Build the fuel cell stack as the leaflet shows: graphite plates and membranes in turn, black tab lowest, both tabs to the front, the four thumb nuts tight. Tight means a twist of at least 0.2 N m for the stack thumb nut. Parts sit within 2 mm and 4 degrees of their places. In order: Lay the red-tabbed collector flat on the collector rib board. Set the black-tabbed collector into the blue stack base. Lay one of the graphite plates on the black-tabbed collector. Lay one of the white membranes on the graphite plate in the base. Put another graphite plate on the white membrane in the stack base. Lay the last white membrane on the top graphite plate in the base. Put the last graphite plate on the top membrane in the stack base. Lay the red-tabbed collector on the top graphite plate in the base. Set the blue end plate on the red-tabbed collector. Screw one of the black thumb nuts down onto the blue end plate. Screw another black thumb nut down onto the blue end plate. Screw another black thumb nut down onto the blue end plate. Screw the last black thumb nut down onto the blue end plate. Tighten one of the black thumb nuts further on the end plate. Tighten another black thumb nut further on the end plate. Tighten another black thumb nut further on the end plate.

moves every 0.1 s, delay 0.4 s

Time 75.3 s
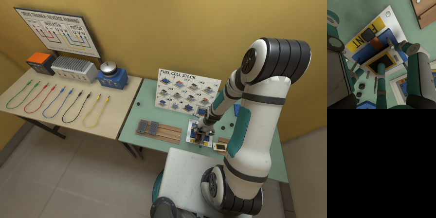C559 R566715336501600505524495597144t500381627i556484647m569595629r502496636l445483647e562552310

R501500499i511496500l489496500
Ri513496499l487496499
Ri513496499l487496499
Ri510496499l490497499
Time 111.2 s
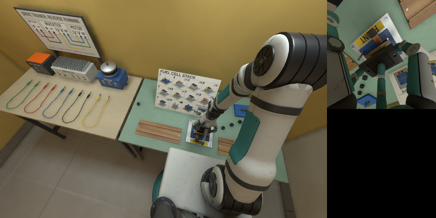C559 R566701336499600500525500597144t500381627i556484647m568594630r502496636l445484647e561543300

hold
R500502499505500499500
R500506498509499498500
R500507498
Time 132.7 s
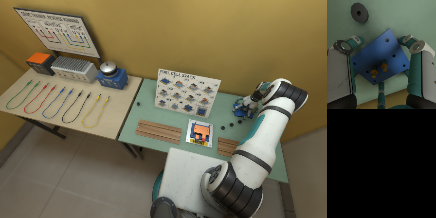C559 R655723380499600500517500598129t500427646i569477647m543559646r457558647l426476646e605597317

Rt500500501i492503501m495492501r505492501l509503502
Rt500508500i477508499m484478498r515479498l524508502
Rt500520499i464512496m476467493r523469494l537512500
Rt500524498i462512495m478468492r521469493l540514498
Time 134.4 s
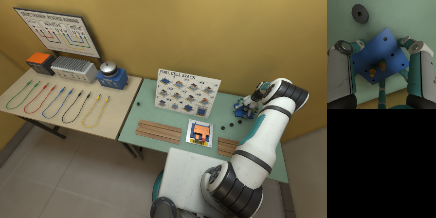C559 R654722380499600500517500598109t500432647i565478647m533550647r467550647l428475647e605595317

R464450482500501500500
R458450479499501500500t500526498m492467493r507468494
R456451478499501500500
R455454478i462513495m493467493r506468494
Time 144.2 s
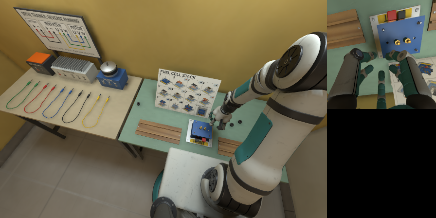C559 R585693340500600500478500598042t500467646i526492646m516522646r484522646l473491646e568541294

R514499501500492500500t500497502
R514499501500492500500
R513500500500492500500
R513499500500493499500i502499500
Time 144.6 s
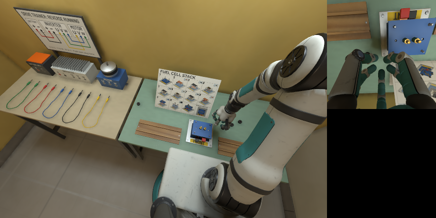C559 R590693341499600500467500594025t500476644i518494643m511515642r489515643l482494643e571542294

R513499501500492499500
R513500501500492500500
R514503501501492500500
R514506501501492500500
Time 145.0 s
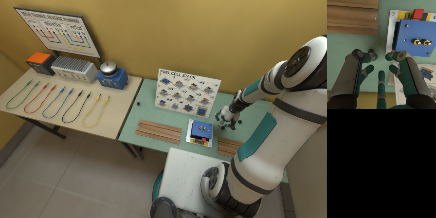C559 R596693342499600500456500590041t500471646i527492647m517523647r483523647l473492647e574543294

R513515500500492500500
R512524500500492500500
R511531501500492500500
R509533500500493500500
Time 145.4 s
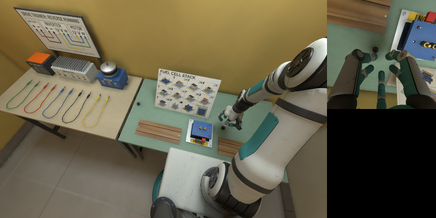C559 R602694343500600500445500584042t500471646i528491646m517523647r483523647l472491647e577544295

R506530499500494499500
R504524500501494499500
R501514499
R500506499
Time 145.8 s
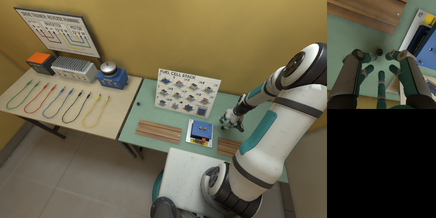C559 R607705343499600500436500576042t500471646i528491646m517523647r483523647l472491647e583551301

R500502499
hold
hold
hold
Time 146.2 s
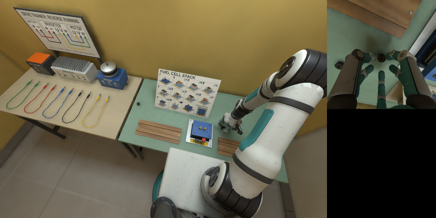C559 R608714343500600500431500572042t500471646i528491646m517523647r483523647l472491647e587558307

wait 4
R499499500
hold
R500499499
hold
R500501499
R500509500
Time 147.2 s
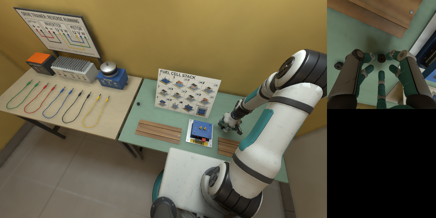C559 R608714343500600500431500572042t500471646i528491646m517523647r483523647l472491647e587559308

R500517500
R500519500
R500516500
R501509499
R500503498
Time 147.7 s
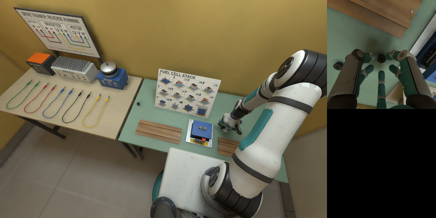C559 R608716344500600500431500572042t500471646i528491646m517523647r483523647l472491647e588560309

hold
hold
Rt500503500i497501500m498497500r502497500l504501500
Rt500506500i494502500m496494500r503495500l505501500
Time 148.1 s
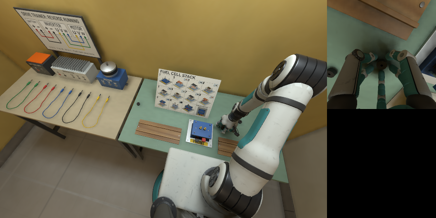C559 R608723344500600500431500572042t500471646i528491646m517523647r483523647l472491647e589565312

Rt500509500i491503500m497496500r503495500l506501500
Rt500505500i495501500m497495500r503495500l506502500
Rt500505500i495502500m497496500r504495500l506502500
Rt500503499i495502498m496495498r504495498l506502498
Rt500510495i486505492m491487492r509488492l514505492
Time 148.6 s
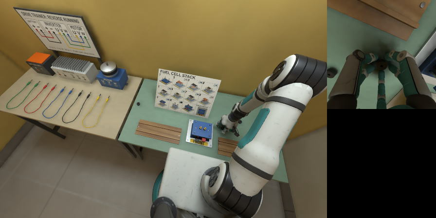C559 R608723344500600500431500572037t500474646i526492647m515521647r485521647l475492647e590565312

Rt500513493i482506489m489484489r511485489l517506489
Rt500512494i484505491m490486491r510487491l514505491
Rt500513493i483505490m490485490r510486490l516505491
Rt500509495i487504493m493488493r507490493l510504494
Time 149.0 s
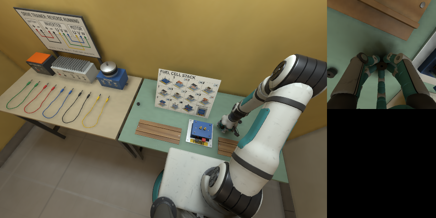C559 R608723344500600500431500572025t500480647i520494647m512517647r488516647l481494647e590565312

Rt500509496r507490494
hold
R500497499t500509495l511504494
R500493499
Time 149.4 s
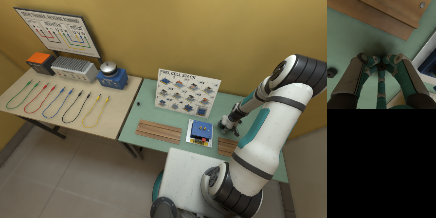C559 R608723344500600500431500572021t500482646i518494645m511516646r489515645l484494645e590565312

R499482499500497500500t500509495i488504494m494488493l510504495
R498469498500492500500
R493459497500483500500
R485455495500471500500
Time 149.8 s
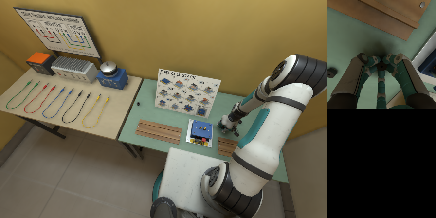C559 R608723344500600500431500572021t500481646i518494645m511516646r489515646l483494645e589565312

R474456492500463500500t500511495i485504492m492486492r508488493l512505493
R464461489500460500500t500512493i483505490m491485490r509486491l514506491
R457472488499459500500t500514493i482505489m490483489r510485490l516506490
R453485487499459501500t500513493i483505490r510486490l515506491
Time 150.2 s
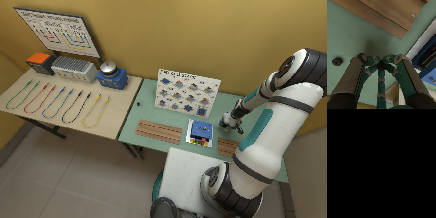C559 R607711343500600500422500562021t500481646i518494646m511515646r489515646l483494645e585556306

R451495486500459501500m491484490
R451498485500459501500l514506492
R451499485500459500500
R451500485500459501500r509486491
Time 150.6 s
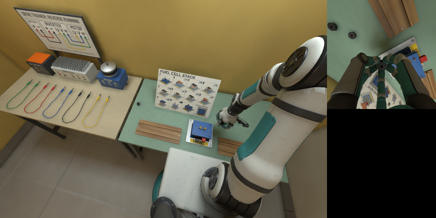C559 R593695340501600500400501509021t500482646i517494645m511515646r489514646l484494645e573543295

R455500486500459501500
R461499488500459501500
R471500491500461501500
R481502494500466501500
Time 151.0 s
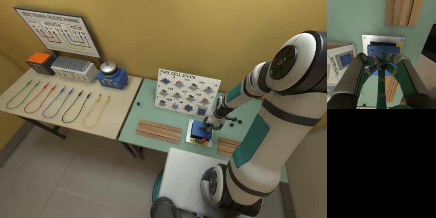C559 R571694334501600500413501450021t500482646i517494645m511515646r490514645l484495645e562539292

R491504496500476501500
R497506498500489501500m492484490r508487491l513505492
R500505499500497501500t500510494i486504492m494486492r507489493l511504494
Rt500509495i489503494m496488494r505491495l508503496
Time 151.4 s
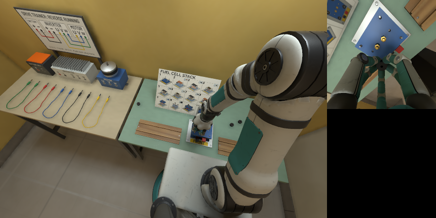C559 R554694329501600500458500409021t500482646i517494645m511515646r489514646l484495645e554537290

Ri489504494
Ri488504493m495488493l509504495
Rt500510495i487505493m494488493r506490494
Rl510504495
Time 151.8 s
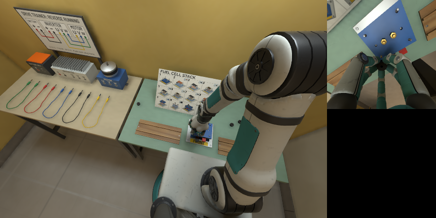C559 R552696329500600500479500402021t500481646i517494645m511515646r489514646l484494645e552538292

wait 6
R502503499
R502507498
R502509499r505490495l509504495
R501509499
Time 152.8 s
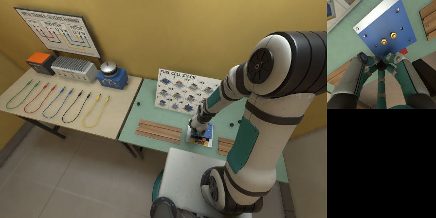C559 R552696329500600500479500402021t500481646i518494646m511515646r489515646l483494646e552538292

R501507499
R501505499
R501504499
R500504499i488504494m495488494
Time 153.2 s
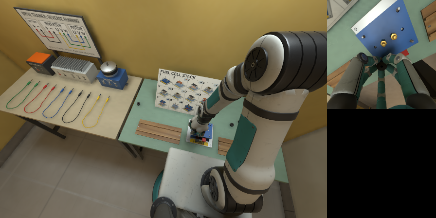C559 R552699329500600500479500402021t500481646i518494646m511515646r489515646l483494646e553540295

R500504499
R501504498
R501504498t500511494i486504492m494486492r506489493l510504494
Rt500512493i484505491m493485491r507488492l512504494
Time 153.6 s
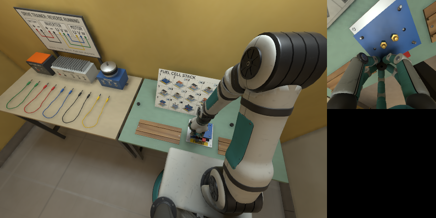C559 R552702329500600500479500402021t500481646i518494646m511515646r489515646l483494646e553542298

Rt500514492i482506489m491483489r508486491l514505492
Rt500515492i481506489m490482489r509485491l515505492
Rt500516491i479507487m489481487r510484490l516506491
R502502499r510484489l516506490
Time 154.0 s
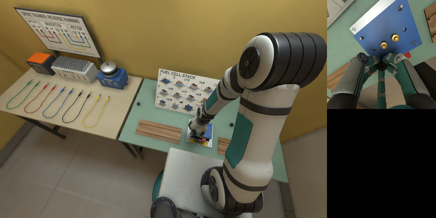C559 R552703329500600500479500402021t500482645i518494646m511515646r489514645l484494645e553542299

R502501500m490480487
Ri479506487l516506491
R501501501
R500501501
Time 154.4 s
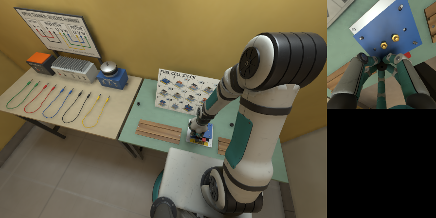C559 R552703329500600500479500402020t500482645i518494645m511515646r490514645l484494645e553542299

R499501500
Rr510485490l515506491
R499502498
R499502497
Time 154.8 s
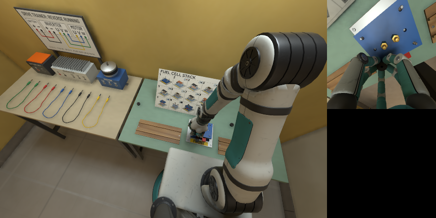C559 R552702329499600500479500402020t500482645i517494645m511515646r490514645l484494645e553542299

R499501496
hold
R501499497
R502499496
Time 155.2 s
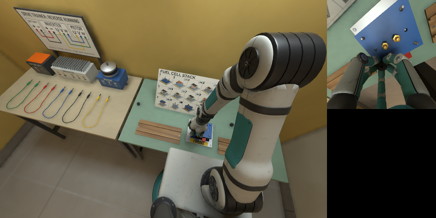C559 R551703329500600500479500402020t500482645i517494645m511515646r490514645l484494645e552543299

R502499496t500515491m491481487r509485490
R502499496
R503500497
R504500497
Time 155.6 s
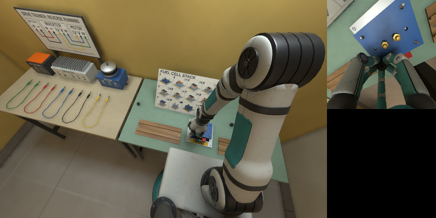C559 R551703329500600500479500402021t500482645i517494645m511515646r490514645l484494645e552543299

Rt500516490m491480487r510485490l516507490
R503499498
R503499499
R503499500t500518490i479507487m491480487r511483489l518507489
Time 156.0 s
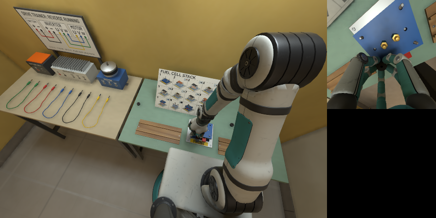C559 R552703328500600500479500402021t500481645i517494645m511515645r489514645l483494645e553543299

Ri479508486r511482488l519507489
R501500499m490479486l519507488
R500501498
R501502498t500517490i480507487m491480487r511483488l518506489
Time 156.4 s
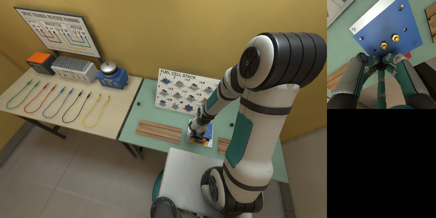C559 R552703329499600500479500402021t500482645i516494645m511515645r489514646l483495645e553543299

R501502498
Rt500516491i481506488m492480488r510484489l517506490
Rl516507490
Rr510485490l516507491
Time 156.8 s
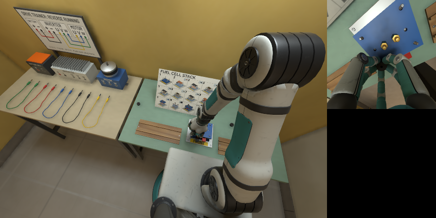C559 R552703329499600500479500402021t500482645i516494645m510515645r489514646l483494645e553543300

Rm493481489
R501500498t500515491i482506489l516506491
R501501498
R502503499500503500500
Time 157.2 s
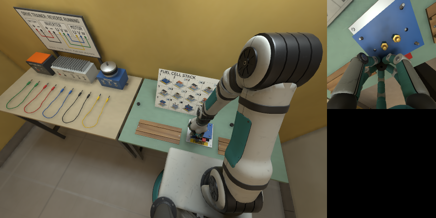C559 R552704329499600500479500402021t500482645i516494645m510515645r489514646l483494645e553543300

R502502499500522500500
R502502499500542500500
R502502499500552500500
R502502499500554500500
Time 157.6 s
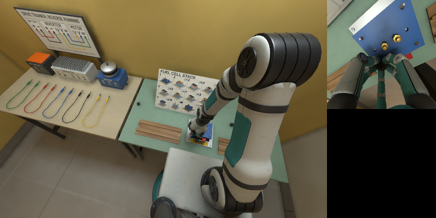C559 R552704329500600500478500402021t500482645i516494645m510515645r489515646l483494646e553544301

R501502499500554500500
R501502499500554500500t500515491i482507489r508483489l517504490
R502502499500554500500
R502502499500554500500
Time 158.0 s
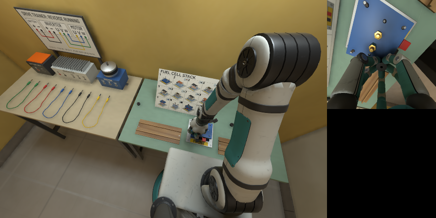C559 R552704329500600500427500432021t500482645i516494645m511515645r489515646l483495646e553544301

R502502499499554500500i482508488m490482488r508482489
R501502499500555500500
R501502499500555500500
R501502499500554500500t500516490i480508487m490481487r508481489l517504490
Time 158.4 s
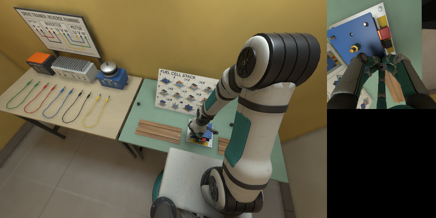C559 R552704329500600501400500504021t500482645i516494645m512515646r490515646l483496645e553544301

R502502499500554500500
R502502499500554500500
R502501499500554501500t500517490i479509487m490480487l518505490
R502501499500554501500i479509486m489479486r510481488l518506489
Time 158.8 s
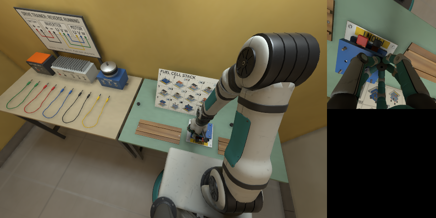C559 R552705329500600500433500575021t500482645i517494645m511515646r489515646l484495645e552544301

R501502499500554500500
R501502499500554500500i478508486
R501501499500555500500m490479487r510483489
R501501499500555500500
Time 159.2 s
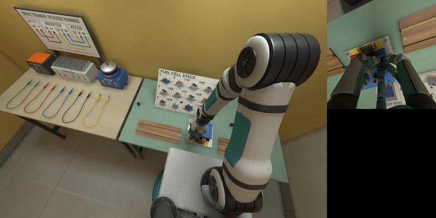C559 R552704329499600500506500600020t500482645i517495645m511515645r489514645l484494645e553544301

R502501499500554500500i479507486m491479487l517507490
R502501499500554500500
R502501499500554500500
R502501499500554500500
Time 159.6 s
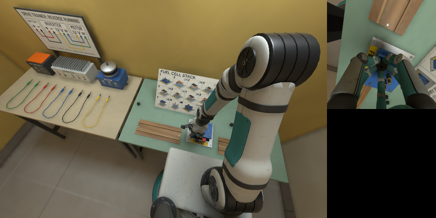C559 R552705329500600500569500572020t500482645i517495645m510515645r489514645l484494645e553544301

R502501499500554500500t500517490i480507487m491480488r509484490l516508490
R502501499500554500500
R502501499500554500500
R502501499500554500500
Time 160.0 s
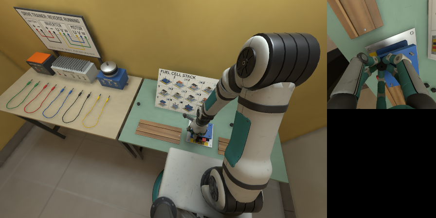C559 R552705329500600500600500492020t500481645i517494645m511515645r489514645l484494645e553544301

R502501499500554500500i481507488m492481488
R502501499500541500500
R502501499500519500500
R502501499500505500500
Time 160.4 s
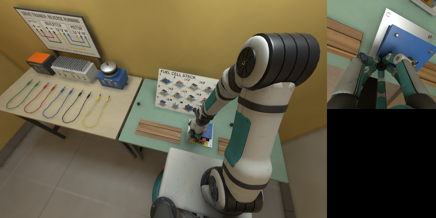C559 R552705329500600500564500423020t500481645i517494645m510515646r489514646l483494646e553544301

hold
Rt500516491i482507489m491483489r509485490l516506491
R502500499t500508496i491503495m496491495r504492496l508503496
R502498499500499500500t500499500i499500500m500499500r500499500l501500500
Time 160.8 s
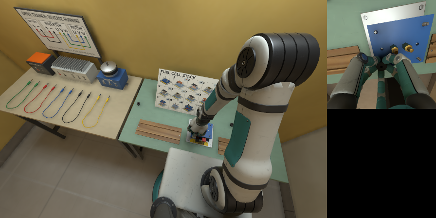C559 R552705329500600500523500403021t500482645i517494645m510515646r489514646l483494646e553544301

R502497499i501500500m501500500r500501500l499500500
R502496499500498500500m501500500
R501495499500484500500t500500499i501500499m501500499r500500499l500500499
R501494499501464500500t500499499m501501499r500501499l500500498
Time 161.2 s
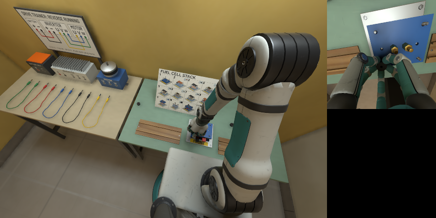C559 R552704329500600500523500403022t500481646i517494645m510515646r488515646l483494646e553544301

R501495498501452500500t500495500i505498501m504505500r497505500l496499499
R501497498500448500500t500494501i506498501r496507500l494499500
R501499499500447500500i506498501r497505500
R501500500500447500500m502502501
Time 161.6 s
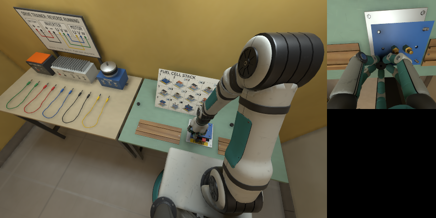C559 R552703329500600500539500408025t500479645i518494645m512516646r487516646l480493647e553543300

R501500499500447500500
R500499499500447500500
R500499499500447500500i501500500m502501500
R501500500500447500500
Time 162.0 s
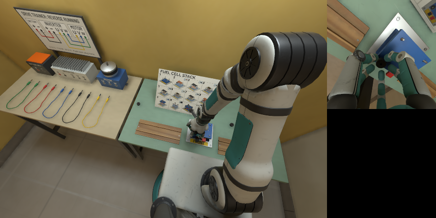C559 R552702329500600500592500462037t500474646i524492646m515521646r484522646l475492646e552542299

R501500499500447501500
R501499499500447501500
R501499499500447500500
R501499499500447500500t500499500
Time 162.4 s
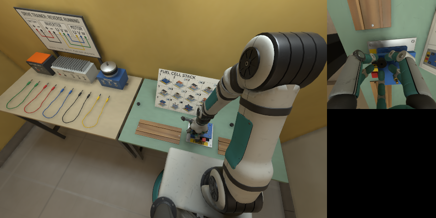C559 R552702329500600500592500539038t500473646i525491646m516522646r484522646l474491646e552542299

R500500499500447500500
R500500500501446500500r501503501
R501500499500446500500r500502501
R501499499500447500500
